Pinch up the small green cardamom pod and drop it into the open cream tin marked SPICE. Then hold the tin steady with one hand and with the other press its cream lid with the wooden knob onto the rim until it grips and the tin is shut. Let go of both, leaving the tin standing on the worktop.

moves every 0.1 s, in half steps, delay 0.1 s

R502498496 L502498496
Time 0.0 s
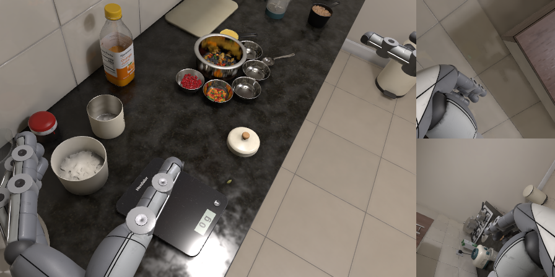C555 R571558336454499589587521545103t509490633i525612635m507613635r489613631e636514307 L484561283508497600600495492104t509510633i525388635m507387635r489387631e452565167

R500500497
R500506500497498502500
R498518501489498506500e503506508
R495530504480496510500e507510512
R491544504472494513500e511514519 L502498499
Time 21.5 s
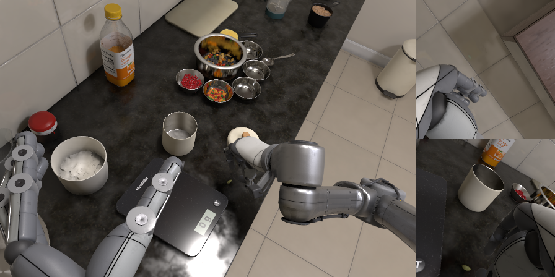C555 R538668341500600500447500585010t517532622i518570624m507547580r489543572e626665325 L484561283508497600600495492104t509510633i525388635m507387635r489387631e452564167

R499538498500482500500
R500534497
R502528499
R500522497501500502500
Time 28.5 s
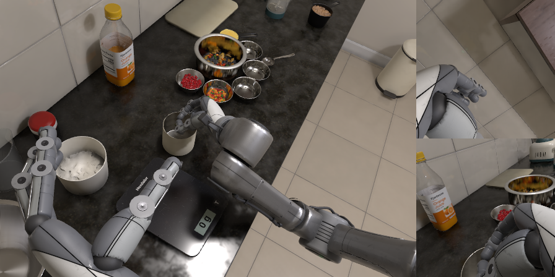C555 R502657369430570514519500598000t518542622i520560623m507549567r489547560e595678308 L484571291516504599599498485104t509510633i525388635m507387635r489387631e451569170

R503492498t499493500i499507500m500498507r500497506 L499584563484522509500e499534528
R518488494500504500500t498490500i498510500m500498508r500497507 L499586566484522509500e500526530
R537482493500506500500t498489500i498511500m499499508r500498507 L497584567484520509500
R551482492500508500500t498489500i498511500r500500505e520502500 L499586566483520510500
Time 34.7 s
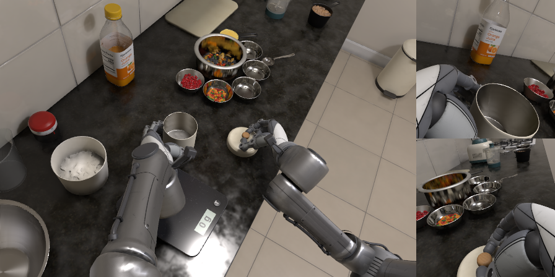C555 R548673372438572532547500588006t517535622i518568623m507547578r489543570e626685288 L502671366550558565579499439080t511497634i525398635m506402635r489403631e494599244

Rt501515495m500500497r500500497 Lt501480500i500511501m500504500
R500492497500498500500t501514495m500500497r500500497 Lt501475499i499513501m500506500
R500474497500494500500t501512496i502488495m500500497r500500497 Lt501477499m500507500
R499452498502488499500t500507498i501493497m500500497r500501497 Lt501478498m500508499
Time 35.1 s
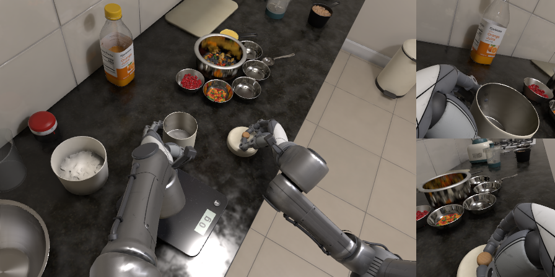C555 R548672372438572532546500589005t517536622i518568623m507547574r489543566e626685289 L502671366550558565579499439077t511494634i525399636m506402635r489405631e494599244

R492434499502482499500t500506498i501494498m500500497r500501497e499482556 Lt501478498
R480420497500480500500t500506498m500500497r500501497e491476572 Lt501478498
R462412496498476501500t500507498i501493498m500500497e472472583 Lt501478499i499514501
R444414494500474500500t501509498i502491497m500501498r500501498e456468585 Lt501478499
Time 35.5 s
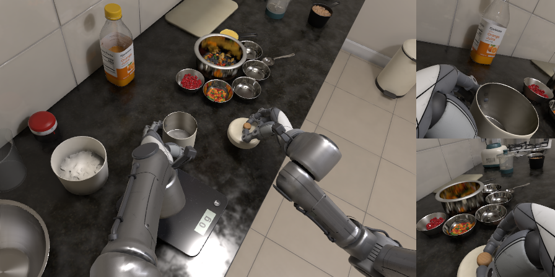C555 R545660372435572525536500593006t517535622i518568623m507547570r489545562e626682299 L502671366550558565580500439076t511493634i525399636m506402635r489405631e494599244

R424426494500472500500t501510497i502490496e442466580 Lt500479499
R410440492500472500500t501512496i502488495m500501499r500502499e436466568 Lt500478499
R401460491500472500500t501513495i502487494e434472552 Lt500478499
R398478491500472500500t501515495i502486494e439476538 Lt500478499
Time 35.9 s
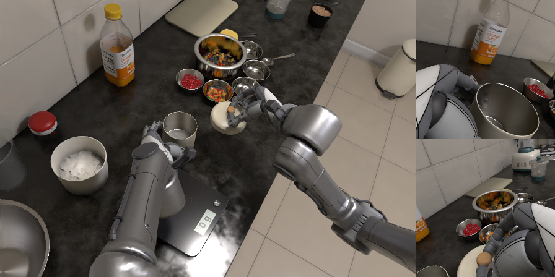C555 R530645371431572512517500599006t517536622i518568624m507548568r489546560e615675315 L502671366550558565579499439076t511494634i525399636m506402635r489405631e494599244

R402498493500474500500t501514495e448484524 Lt500478498i499513500
R415514493501478502500t501514495e460492510 Lt500478498
R434528494501482502500t501514495 Lt500478499
R452534493500488503500t501514495 Lt500478499
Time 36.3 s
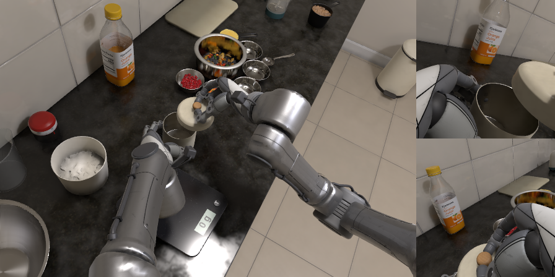C555 R510644369431572499499500600005t517536622i518567623m507549568r489547560e603671321 L502671366550558565579499439076t511493634i525399635m506402635r489405631e494599244

R476524495500494503500t501514495 Lt500478499i499513501
Rt501514495 Lt500478499
Rt501512496i502488495 Lt500478498m500507500
R500498497t500507498i501493497 Lt500478499
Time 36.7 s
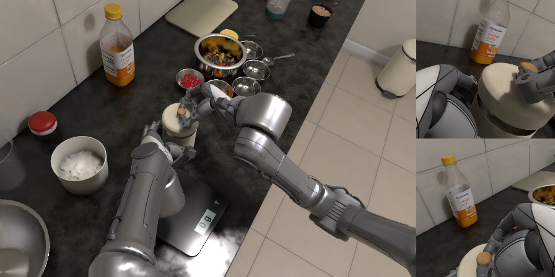C555 R503649368430572495493500600005t517536622i518567623m507549568r489547560e602672319 L502671366550558565579499439076t511493634i525399635m506402635r489405631e494598244

R500498497500500500500t500506499i501494498 Lt500478499
R500500497497500500500t500506498 Lt500478499
R500502500493500498500t500506498 Lt500478499
R500504500492500499500t500507498 Lt500478499
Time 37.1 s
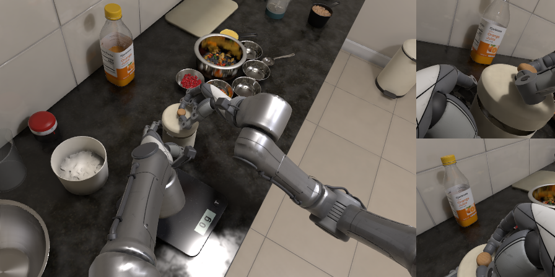C555 R503649368430571494493501600006t517536622i518568624m507549568r489547560e602672319 L502671366550558565579499439076t511493634i525399636m506402635r489405631e494598244

R502506499493500498500 Lt500479498
R502508499496500498500 Lt500478498
R502508499 Lt500479498
R500510497 Lt500479499
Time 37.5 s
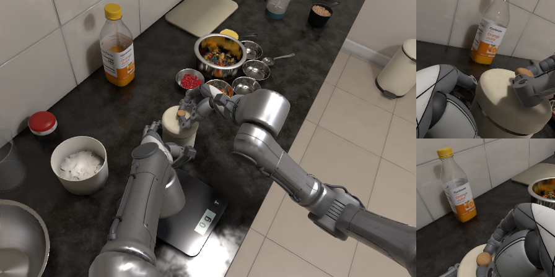C555 R503651369431572491493506600006t517535623i518568624m507549568r489547560e601672319 L502671366550558565579499439076t511493634i525399636m506402635r489405631e494598244

R502508496 Lt500479499
R502508496 Lt500479499
R500508497 Lt499479499
R500508497 Lt499479499
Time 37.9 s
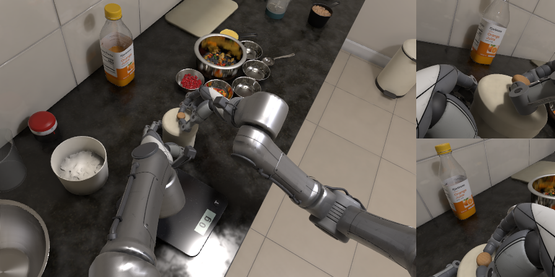C555 R503653369431572491493506600006t517535623i518568624m507549568r489547560e602673318 L502671366550558565579499439076t511493634i525399636m506402635r489405631e494599244

R500506497 Lt499479499
R502506496 Lt499478499
R502506496 Lt499479499
R500506497 Lt499479498
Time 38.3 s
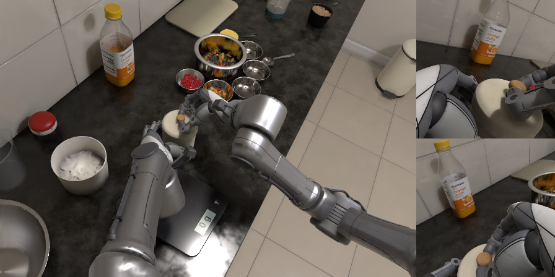C555 R503655369431572491493506600006t517535623i518568624m507549568r489547560e602673317 L502671366550558565579499439076t511493634i525399636m506402635r489405631e494598244

R500506497 Lt499479498
R500508497t500507497i501493497 Lt499479498
R500510497t500509497i501492497 Lt499479499
Rt501510496i502490496 Lt499479499
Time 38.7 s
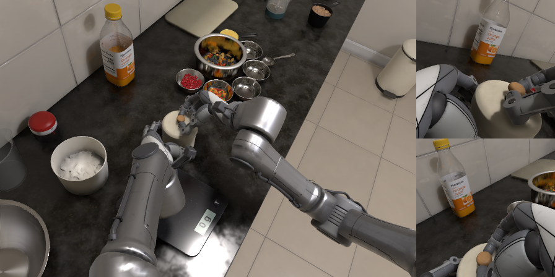C555 R503656369431572491493506600006t517536622i518568623m507549568r489547560e603674317 L502671366550558565579499439076t511493634i525399636m506402635r489405631e494599244

Rt501512496i502489496 Lt499479499
Rt501513496i502488496 Lt499479499
Rt501514496i502487495 Lt499479499
Rt500511497i501490497 Lt499484499i499510501m500506500
R499504496t500503499i500497499 Lt500495500i500503500m500502500
R499502496t500499500i500501500 Lt500501500i500499500m500499500e495514494
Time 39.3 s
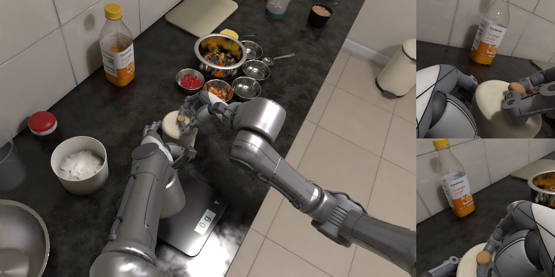C555 R503657369431572491493505600005t517536622i519567622m507549568r489547560e603674316 L502671366550558565580499439077t511493634i525399636m506401635r489405631e494599244

Lr500499500
Rt500499500i500501500 Lt500501500i500499500m500499500r500498500
Rt500499500i500501500 L502498493m500499500
R500500497t499496500i499503500 Lt500502500i500497500m500497500r500496500
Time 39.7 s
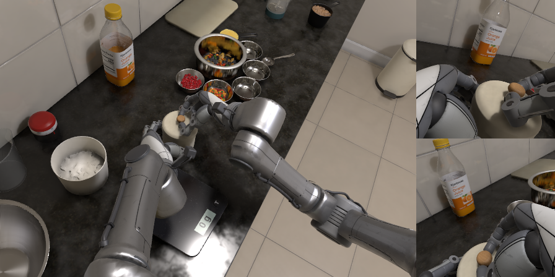C555 R503657369431572491493506600007t517535621i519568622m507549568r489547560e603674316 L502671366550558565580499439081t511496634i525397635m506400635r489404631e493600243

R500498497t498490500i498508501m500499504r500499503 Lt499509500i500494500m500494500r500491500
R500494497t497485501i497514502m500499506r500497506 L500496490t498512500i500492500m500491500r500487500e492510493
R504478499t497484501i497516502m500500506r500497507 L493486480t498512499m500490500r500487500e471512477
R507462502t499493501i498515502m500500507r500498507 L482474469i500497500
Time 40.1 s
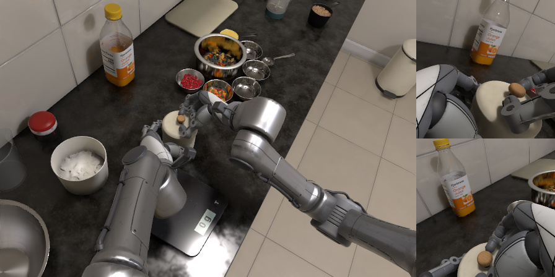C555 R503656369431572491493506600022t515524622i517577623m507547572r489545564e603674317 L501671365550558565580499439099t509506634i525389635m506392635r489393631e491601242

R515446506t500499500i499504500m500500506e497476532 L475458459
R524436512t500503500i500496500m500499505r500500503 L474446455
R540432520i501494500r500500502 L471434451
R550434527 L469426448
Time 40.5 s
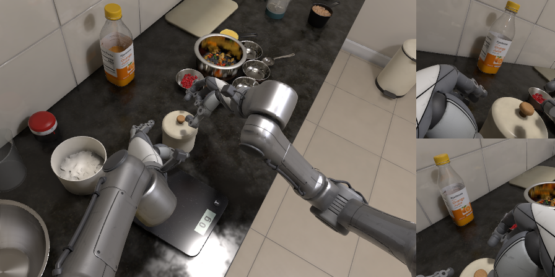C555 R507645371431572491493506600028t515521622i516583624m507547579r489543570e602670322 L495661358549558565580500440104t509510633i525390636m506388635r489387631e480599233

R558438534i500498500 L469424448
R560442538m500500501 L470424450
R557452533 L472430456
R551462529 L476438461
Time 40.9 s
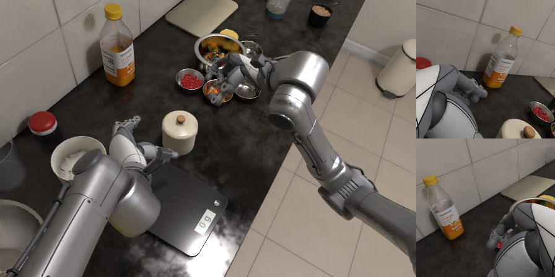C555 R519633379431572491493506600026t515521622i517580624m507547580r489543571e606664330 L488646348549558565580500440104t509510633i525390636m506387635r489387631e470587223

R542470523 L482450469
R533478518 L487460475
R519488509 L494476485
R507494502
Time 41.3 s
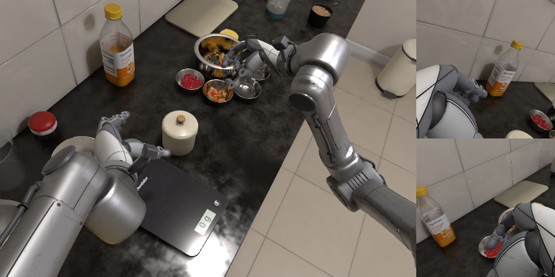C555 R527628384431572491492506600026t515521622i517580624m507547580r489543571e611660333 L484636343549558565580500440104t509510633i525390636m506387635r489387631e466576216

hold
hold
hold
hold
R501496494
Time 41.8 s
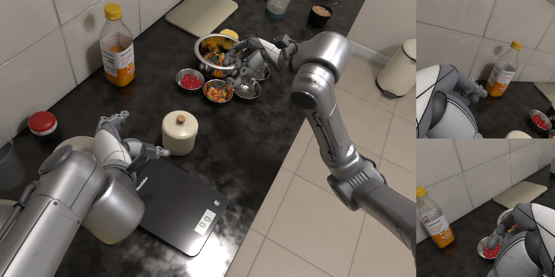C555 R527628385431572491493506600026t515521622i517580624m507547580r489543571e611659334 L484636343550558565580499439104t509510633i525390636m506387635r489387631e466574216

hold
hold
hold
hold
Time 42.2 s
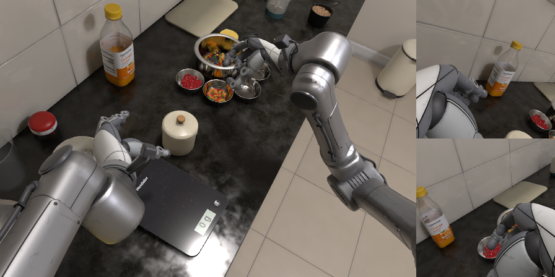C555 R527628384431572491493506600026t515521622i517580624m507547580r489543571e611659334 L484636343550558565579499439104t509510633i525390636m506387635r489387631e466574216

hold
hold
hold
hold
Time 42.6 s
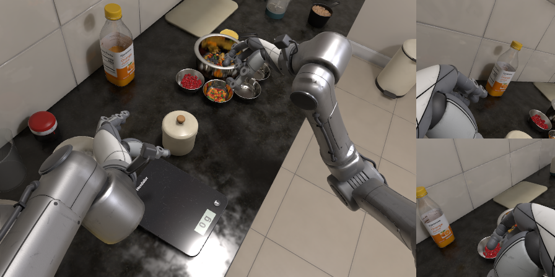C555 R527628384431572491493506600026t515521622i517580624m507547580r489543571e611659334 L484636343550558565579500439104t509510633i525390636m506387635r489387631e466574216

done
